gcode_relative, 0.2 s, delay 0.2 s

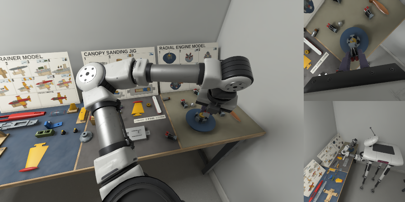R 515 -301 152, 30 -22 -93, -59 -81 0, 24. Base. Head -11 43. Camera 251 -16 497, 72 -15 -68, -20 -98 0

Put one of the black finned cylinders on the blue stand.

G91 G1 X-2.8 Y2.4 Z-26.2 A0.8 B-1.2 C0.0 S0.3
